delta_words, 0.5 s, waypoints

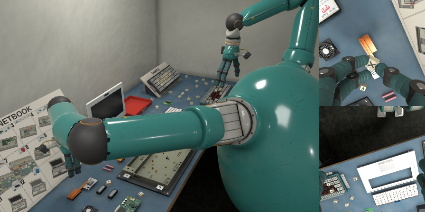R 292 448 1102, 0 100 0, -67 0 -74, 126, tips 0 -75 146, 12 74 147, -12 74 147. L -299 610 711, 0 100 -1, -51 0 86, 6, tips 0 13 145, 12 -13 147, -12 -7 146. Base. Camera 710, -1 46 89, 100 2 0

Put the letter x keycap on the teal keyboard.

R right 0 L right 119 up 9 away 133 ccw 28 close 6t500498499i500503499m500500500
